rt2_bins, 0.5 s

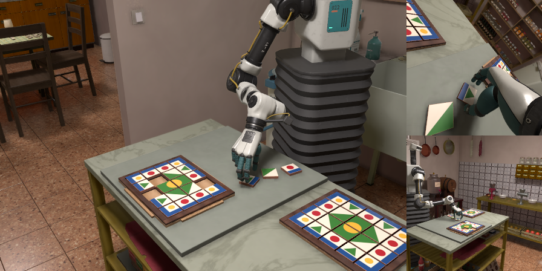R 371 -418 52, 0 0 -100, 74 -67 0, 61, tips 14 9 124, 24 85 126, 6 84 125, -10 41 66, -21 39 59. Base. Camera 1455 -749 751, -88 15 -45, 18 98 -3

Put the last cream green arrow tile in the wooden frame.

0 129 127 126 128 128 128 94 128 128 128 128 128 128 128 128 128 128 128 128 128 128 128 128 128 128
